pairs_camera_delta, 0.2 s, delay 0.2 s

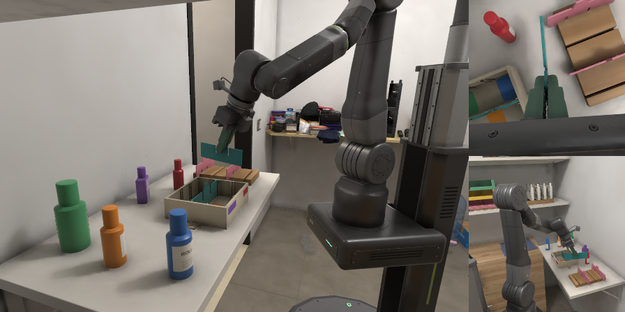R -34 -23 746, -35 81 47, 59 -20 78, 2. Camera 284, 0 -97 -25

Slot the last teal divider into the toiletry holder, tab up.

position x=+5 y=+8 z=-40 rotation rx=+0.1 ry=-32.7 rz=-7.8 grip=-2
